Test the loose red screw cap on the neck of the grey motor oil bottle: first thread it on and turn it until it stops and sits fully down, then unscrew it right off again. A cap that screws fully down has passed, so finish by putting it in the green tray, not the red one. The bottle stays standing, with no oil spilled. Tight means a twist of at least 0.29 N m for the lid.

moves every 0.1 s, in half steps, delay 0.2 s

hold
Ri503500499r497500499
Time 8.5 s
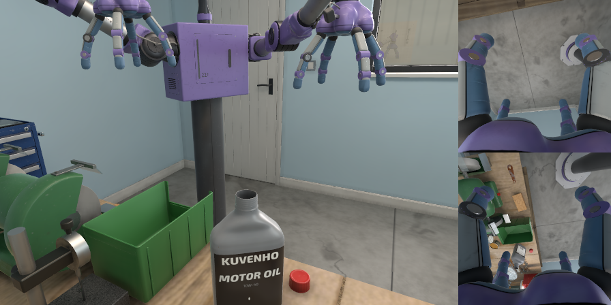C518 R437497450500600500599500512196t500390679i609500679m500609679r391500679 L573512440500600500401500488195t500610679i610500679m500390679r390500679

Ri513500494r487500494
Ri523500489r477500489
Ri526500486r474500486
Ri522500486r478500486
Ri515500488r485500488
hold
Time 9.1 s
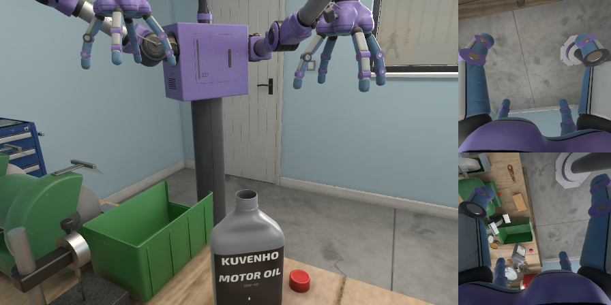C518 R437497450500600500599500512196t500390679i634500667m500609679r366500667 L573512440500600500401500488195t500610679i610500679m500390679r390500679

Ri505500496r495500496
Rt500501500m500499500
R513506493501502492500t500512500m500488500
R532518481502506480500
R553528466505512467500t500511500m500489500
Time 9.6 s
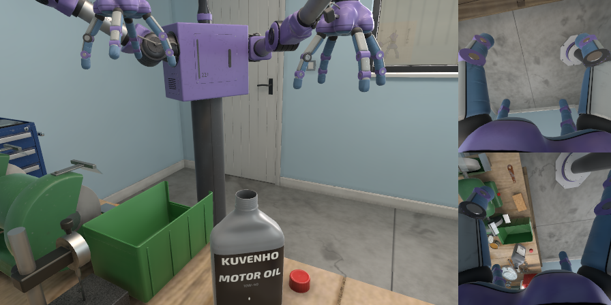C518 R438497450501600500599499512196t500391679i647500657m500608679r353500657 L573512440500600500401500488195t500610679i610500679m500390679r390500679

R570534459510516457500t500506499m500490499
R582534453511518449500t500505500m500489500
R589534448512522442500t500505500m500489500
R593534446514524440500t500507500m500488500
R595532446514524440500t500508500m500489500
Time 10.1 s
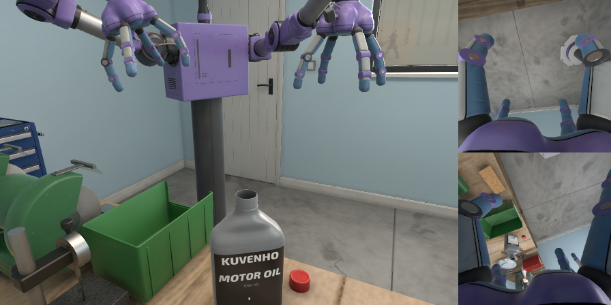C518 R456504441536593505593464498162t500407679i646500658m500589679r354500658 L573512440500600500401500488195t500610679i610500679m500390679r390500679

R589528446512524442500t500508500m500489500
R579524450511524447500t500508500m500488500
R570522457509522453500t500508500m500488500
R557518464506518461500t500508500m500488500
R545514471505516467500t500508500m500488500
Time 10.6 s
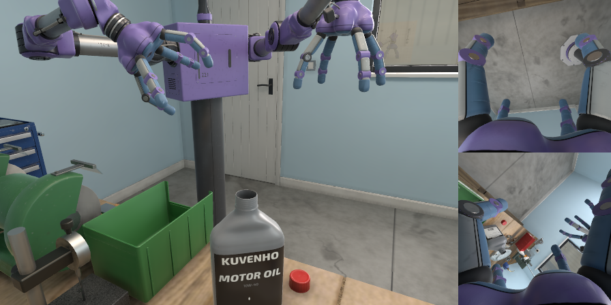C518 R480511428577563503562426473133t500419679i646500658m500572679r354500658 L573512440500600500401500488195t500610679i610500679m500390679r390500679

R536512474505516469500t500508500m500488500
R534514476505516469500t500511500m500488500
R538516474506518465500t500512500m500488500
R541516472510522459500t500512500m500487500
R539516470512524457500t500512500m500487500
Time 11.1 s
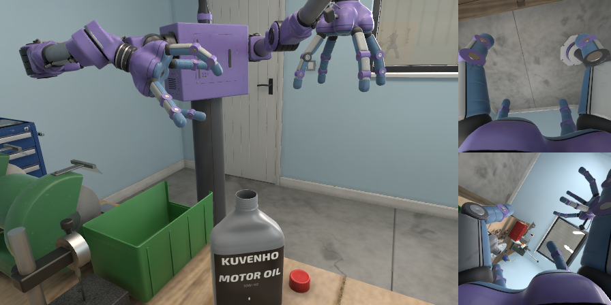C518 R491515420592538494533414461102t500433679i646500658m500554679r354500658 L573512440500600500401500488195t500610679i610500679m500390679r390500679

R533518472512524457500t500512500m500494500
R529518473512526457500t500512500m500495500
R525518473514528456500t500512500
R521518474514526456500t500503499m500493498
R519520474516526458500t500511495i497500503m500481492r503500503
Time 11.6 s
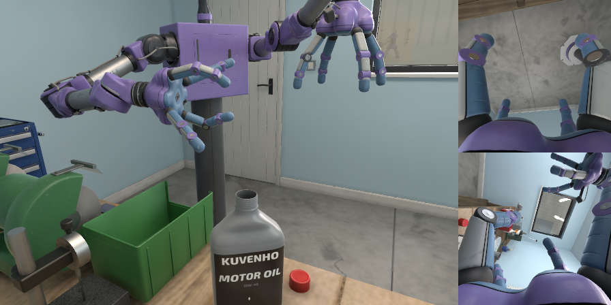C518 R500518412597501475488415449070t500452679i646500658m500541679r354500658 L573512440500600500401500488195t500610679i610500679m500390679r390500679

R519522472518528460500t500504499i499500500m500495498r501500500
R521522474518528462500t500511497i497500502m500489496r503500502
R523526471520528462500t500514495i494500505m500486493r506500505
R523526471522528463500t500498502i503500498m500510503r497500498
R521526474523526469500m500515506
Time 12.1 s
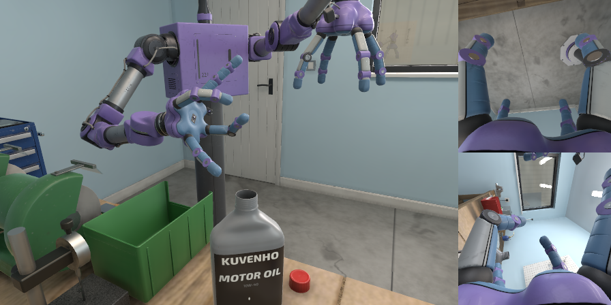C518 R505522404582473450446436445044t500465676i643500660m500528675r357500660 L573512440500600500401500488195t500610679i610500679m500390679r390500679

R520524480522520478500
R518522482520516482500i501500499r499500499
R516518482518516484500
R514518484518516484500
R513516487517512488500m500501500
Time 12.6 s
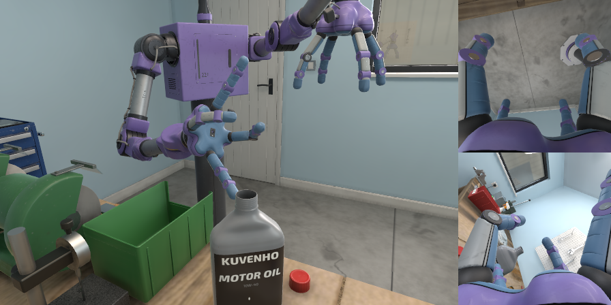C518 R510529397563467429423463448059t500461679i645500658m500539679r355500658 L573512440500600500401500488195t500610679i610500679m500390679r390500679

R513516489515508492500i502500498r498500498
R513516489515508494500
R513518491516508496500
R513516491515506494500
R513514489515506492500
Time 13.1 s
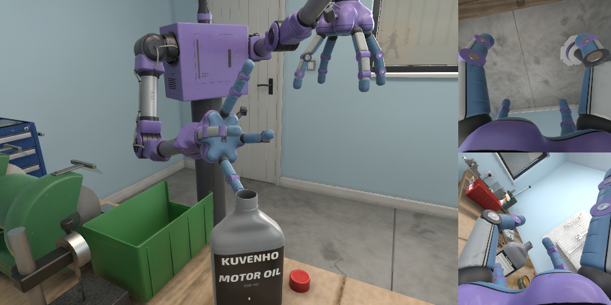C518 R514533393552473419415478452060t500460679i644500659m500540679r356500659 L573512440500600500401500488195t500610679i610500679m500390679r390500679

R513514489515508494500
R522530484527512493500
R536548474545516489500
R545560469557518490500
R547568471562518494500
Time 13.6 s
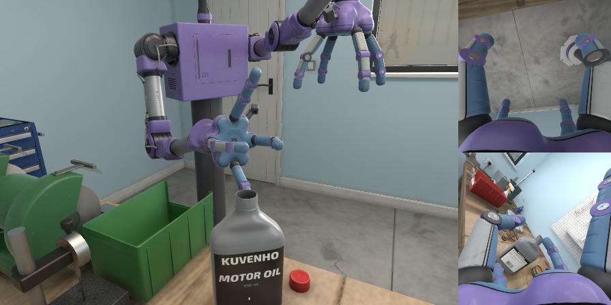C518 R518540389544488411410493457060t500460679i644500659m500540679r356500659 L573512440500600500401500488195t500610679i610500679m500390679r390500679

R547574471564516499500
R545576469565516503500
R544574463561516508500
R542572457558518514500
R536562458552516517500
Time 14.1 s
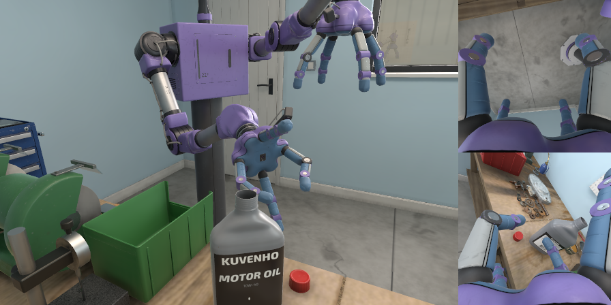C518 R530561380530538412405516475060t500460679i644500660m500540679r356500659 L573512440500600500401500488195t500610679i610500679m500390679r390500679

R528550463542514516500i503500497
R521540466536512514500
R517532472532512515500
R510526477528510515500
R505518487524508514500
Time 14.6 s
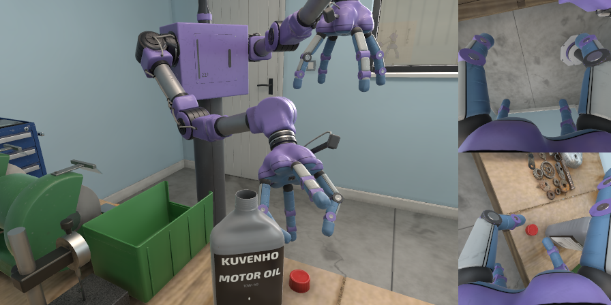C518 R538577370511573432401509493060t500460679i644500660m500540679r356500659 L573512440500600500401500488195t500610679i610500679m500390679r390500679

R499510494517506510500
R500504498509504505500
hold
hold
R494512501502500500500i502500498m500499500r498500498
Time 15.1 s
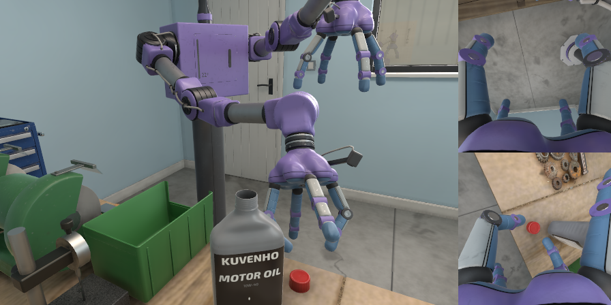C518 R539580368500583444400500500060t500460679i644500660m500540679r356500659 L573512440500600500401500488195t500610679i610500679m500390679r390500679

R490524501504500500500t500503499i501500499m500494498r499500499
R486534499504498500500t500499500i503500497m500499500r498500498
R484538498504498500500t500503499i502500498m500496498r498500498
R485542495t500499501i504500497m500501501r497500497
R489538491502500500500t500502499i503500497m500497499r498500498
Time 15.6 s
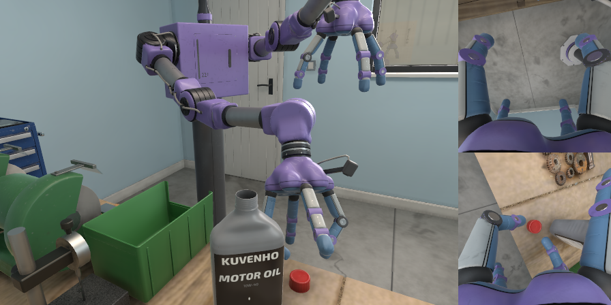C518 R536586368500584446400500500056t500461678i643500661m500537678r357500660 L573512440500600500401500488195t500610679i610500679m500390679r390500679

R495530486t500504499i499500500m500493498r501500501
R499524486t500500501i502500498m500502501r495500496
R501518490r495500496
R501512492
R499508494t500499500r498500498
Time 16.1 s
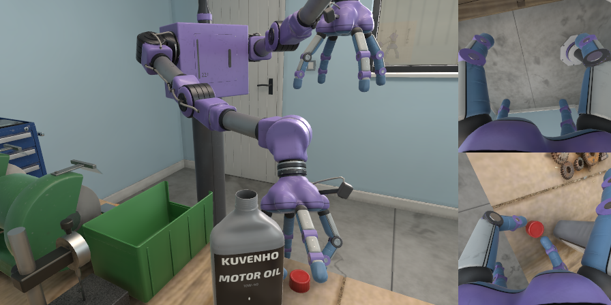C518 R534595366500585447400500500052t500463678i644500659m500534678r357500660 L573512440500600500401500488195t500610679i610500679m500390679r390500679

R500506496
hold
hold
Rt500505500m500495500
hold
Rt500505500m500494500
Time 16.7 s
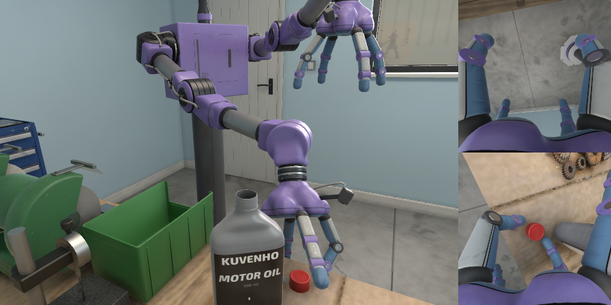C518 R534596365500585447400500500057t500462679i646500658m500538679r354500657 L573512440500600500401500488195t500610679i610500679m500390679r390500679

Rt500505500m500494500
Rt500505500m500494500
Rt500505500m500494500
Rt500505500m500494500
Rt500505500m500494500
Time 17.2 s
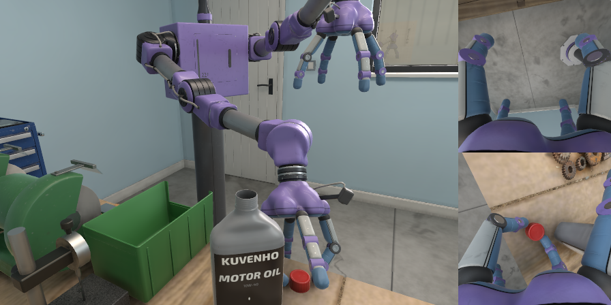C518 R534596365500585447400500500041t500470679i646500658m500530679r354500657 L573512440500600500401500488195t500610679i610500679m500390679r390500679

Rt500502499i499500501m499495498r501500501
Rt500505497i495500504m499491495r505500504
Rt500508495i492500506m499487492r507500506
Rt500506497i492500506m500492496r508500506
Rt500504498i492500506m501496498r508500506
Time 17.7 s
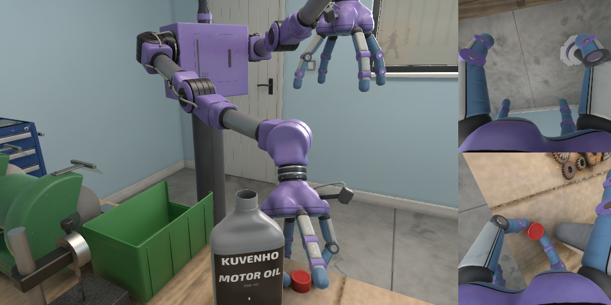C518 R535596365500585447400500500035t500472679i645500659m500527680r355500659 L573512440500600500401500488195t500610679i610500679m500390679r390500679

Ri493500505r508500506
Ri494500505r508500505
Ri494500504m500495498r507500505
hold
R500498500
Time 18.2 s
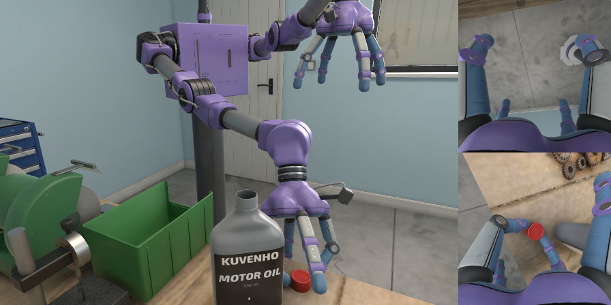C518 R535596365500585447400500500035t500472679i633500667m500527679r367500668 L573512440500600500401500488195t500610679i610500679m500390679r390500679

R500486504
R503468512502498498500
R510444523504492498500
R521420526508484495500i499500501m500494497
R532400521512472495500t500505498i496500502m500493497r502500501
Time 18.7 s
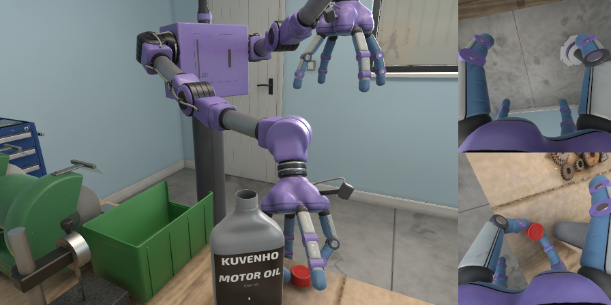C518 R535593366501585447400501499035t500472679i629500670m500527679r372500671 L573512440500600500401500488195t500610679i610500679m500390679r390500679

R537386508510462495500t500506497i493500504m500491496r504500502
R527380489506456497500t500507497i492500504r505500503
R509380473502454502500t500508496i493500504m501489495r506500503
R485386457496452502500i494500503r506500503
R466396447494454503500
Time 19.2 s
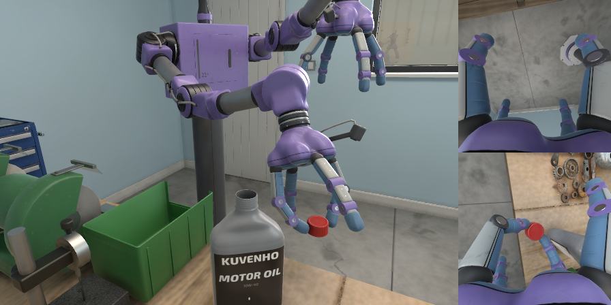C518 R543567370517588456404505472035t500473679i623500673m500527679r375500673 L573512440500600500401500488195t500610679i610500679m500390679r390500679

R450410441494458501500i497500501m500488495r505500502
R442422442494460499500
R436444448494466497500
R435460456496472496500
R444478468498480498500
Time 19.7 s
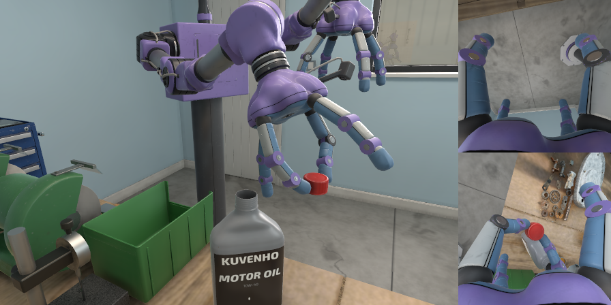C518 R534541356533586462423501436034t500473678i616500677m501527679r383500676 L573512440500600500401500488195t500610679i610500679m500390679r390500679

R457486476500486498500
R477494488
R492496497500498500500
Rt500506497i499500501m500490496r501500501
Rt500504498i501500500m500494497r499500500
